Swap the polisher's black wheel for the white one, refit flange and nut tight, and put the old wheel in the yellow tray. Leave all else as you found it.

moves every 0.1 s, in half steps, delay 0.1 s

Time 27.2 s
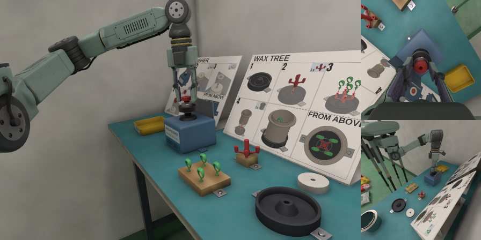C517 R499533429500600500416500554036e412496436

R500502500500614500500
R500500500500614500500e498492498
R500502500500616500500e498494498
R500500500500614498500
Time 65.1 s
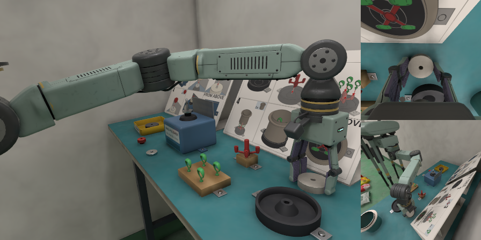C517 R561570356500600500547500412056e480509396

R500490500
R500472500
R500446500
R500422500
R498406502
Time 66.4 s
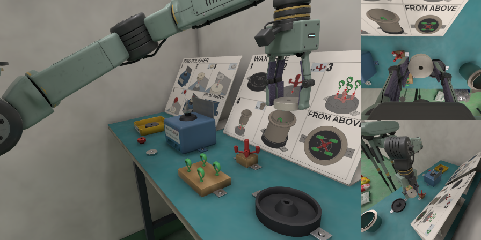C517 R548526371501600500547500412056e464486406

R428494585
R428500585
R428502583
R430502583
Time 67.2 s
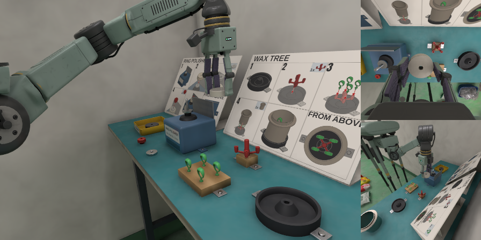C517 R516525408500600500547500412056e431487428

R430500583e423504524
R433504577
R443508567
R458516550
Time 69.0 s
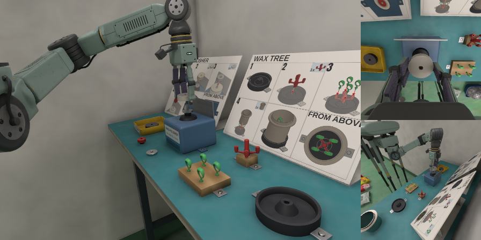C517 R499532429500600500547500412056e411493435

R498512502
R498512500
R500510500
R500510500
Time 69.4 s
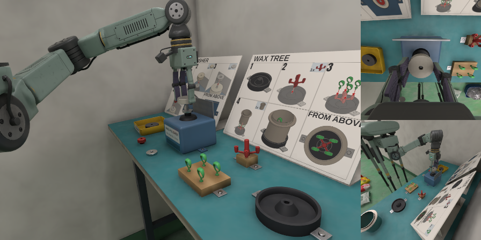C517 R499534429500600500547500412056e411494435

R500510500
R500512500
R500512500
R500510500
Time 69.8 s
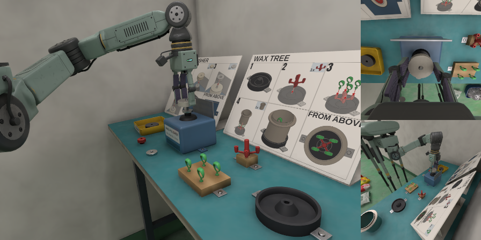C517 R499537429500600500547500412056e411495436

R500510500
R500510500
R500510500
R500512500
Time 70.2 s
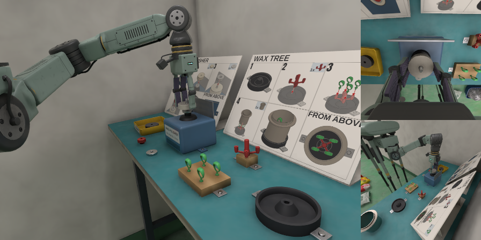C517 R499539429500600500547500412056e410496436

R500510500
R500506500
hold
hold
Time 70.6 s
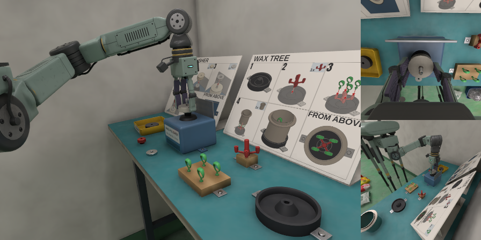C517 R499540429500600500547500412056e410497436

R500500500500500500513
hold
hold
hold
hold
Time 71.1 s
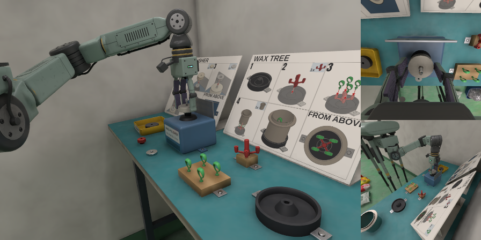C517 R499540429500600500547500412069e410497436

hold
R500492500
R500474500
R500454500500500500485
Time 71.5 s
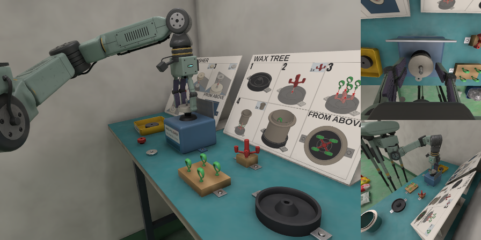C517 R499538429500600500547500412069e410496436

R500440500
R494442496
R480452491
R457474482
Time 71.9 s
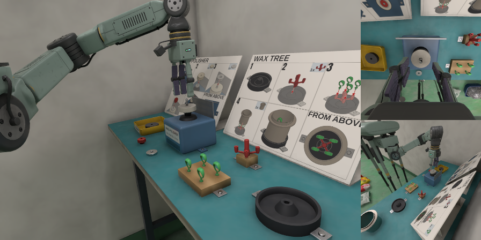C517 R496526427500600500547500412054e410490434

R433490471
R416508464e420500500
R410526460e412508498
R412550462
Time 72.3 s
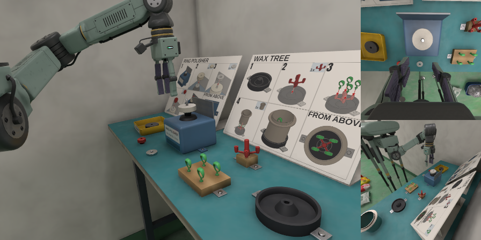C517 R479529420500600501547500412054e394490434

R426572467
R445590476
R465600484
R482602491
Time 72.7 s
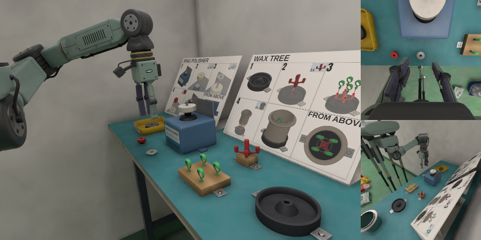C517 R469545416500600500547500412054e382500435

R490600494
R496582498
R500560500
R500536500
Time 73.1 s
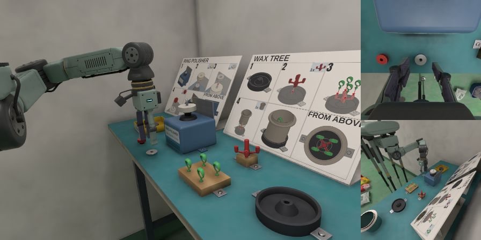C517 R468563415500600500547500412054e380509436

hold
hold
R500500500
hold
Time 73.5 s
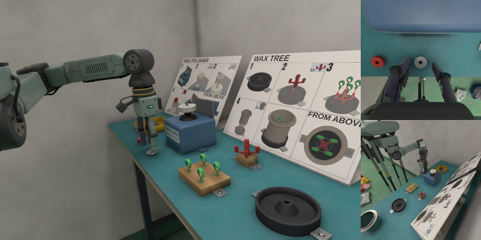C517 R468564415500600500547500412054e380510436

R500506500
R498516500
R498524500
R498524500
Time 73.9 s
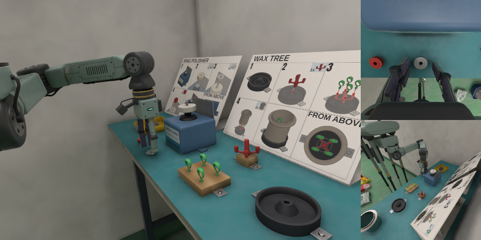C517 R467568415500600500547500412054e380511436

R500518500
hold
hold
hold
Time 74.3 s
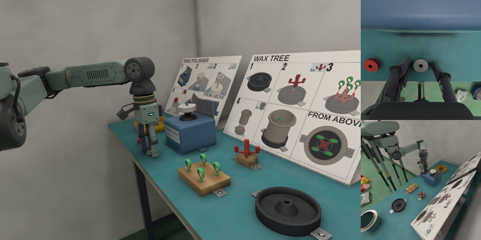C517 R467570415500600500547500412054e380512436

R500500500500502500471
hold
R500500500500500500500
hold
hold
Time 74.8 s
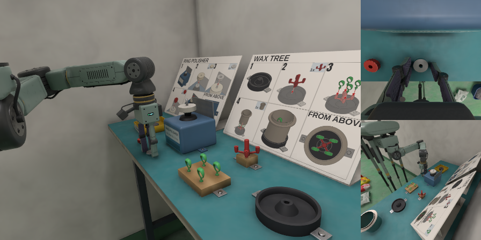C517 R467570415500600500547500412035e380512436

hold
hold
hold
hold
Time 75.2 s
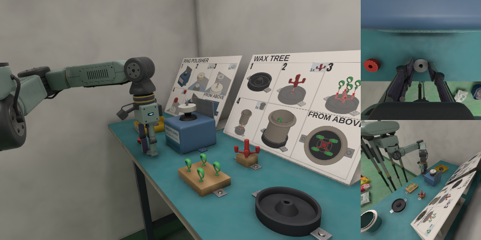C517 R467570415500600500547500412034e380512436

hold
R500490500
R500474500
R500450500
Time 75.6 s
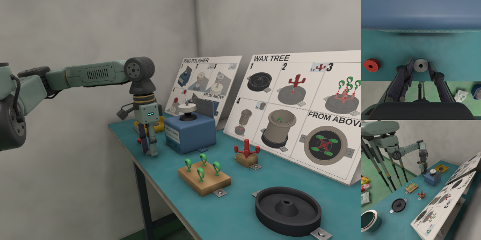C517 R467568415500600500547500412034e380511436

R500426500
R502406500
R506398502
R516396507e522442491
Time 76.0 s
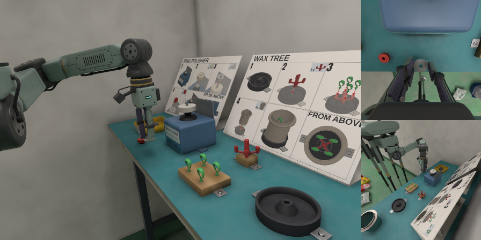C517 R468552415500600500547500412034e381503435

R529398513
R545410520
R563422527
R580444534
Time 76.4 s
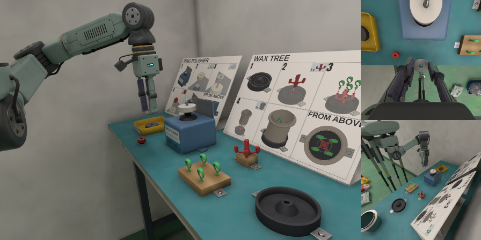C517 R475532418500600500547500412034e390492434

R592464540
R590486538
R580504534
R559518525
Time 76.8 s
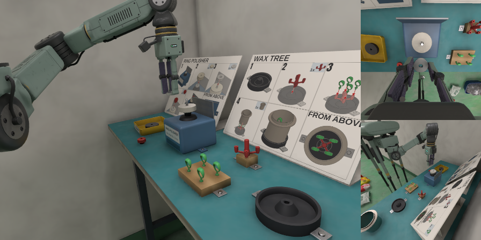C517 R494525427499600499547500412034e408490434

R533526515
R514522507
R504512502
R500504500
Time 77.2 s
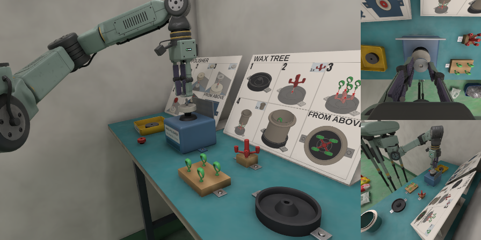C517 R499529429500600500547500412034e412492434

hold
hold
R500502500
R500504500
R500508500
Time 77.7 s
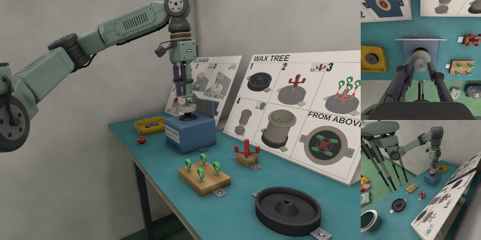C517 R499530429500600500547500412034e412492434

R500510500
R500510502
R500510502
R500510500
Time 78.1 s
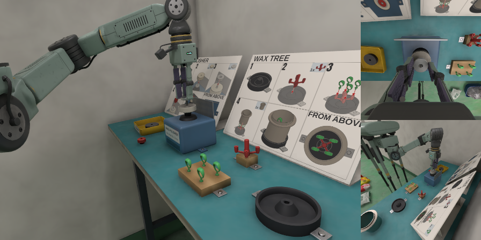C517 R499532429500600500547500412034e411493435

R500510500
R500510500
R500510500e498498500
R500510500
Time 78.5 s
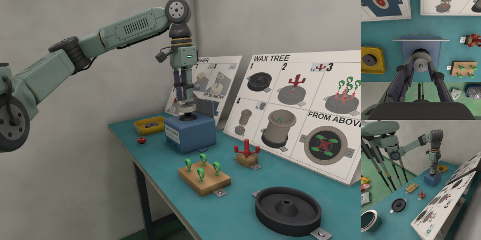C517 R499534429500600500547500412034e411494435

R500508500
R500510500
R500510500
R500508500
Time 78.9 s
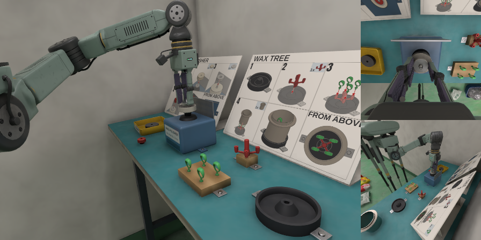C517 R499536429500600500547500412034e411494435

hold
hold
R500502500500500500514
hold
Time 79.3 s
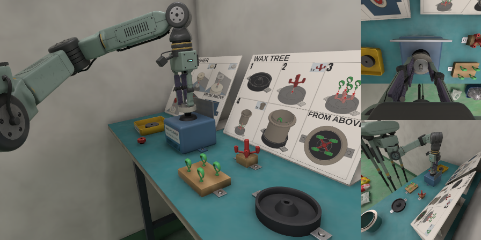C517 R499536429500600500547500412037e411494435

hold
hold
hold
hold
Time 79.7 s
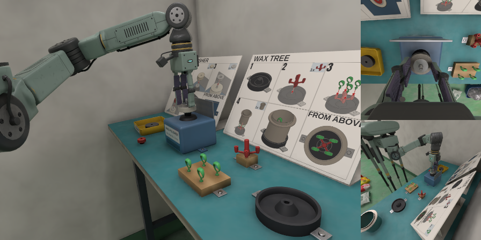C517 R499537429500600500547500412048e411494435

R500494500
R500482500
R500468500
R500460500
R492460502500496500500
